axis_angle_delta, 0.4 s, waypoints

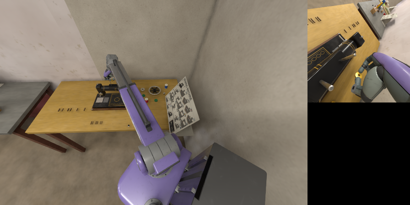R 731 -303 1018, -5 -30 -95, 80 56 -22, 0, tips 18 34 104, 18 62 105, 7 33 72, -8 29 65, -17 31 57. Base. Head -55 52. Camera 0 108 1669, 35 -50 -79, -82 -58 0

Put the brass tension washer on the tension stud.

position: 0.9 10.5 4.4; rotation: -0.87 -0.38 0.32 23.0; thumb: 0.0 0.4 -0.3; index: 0.0 -0.5 -0.2; middle: 0.0 0.0 0.0; ring: 0.0 0.0 -0.1; little: 0.1 0.0 0.1
base: 0.0 0.0 0.0
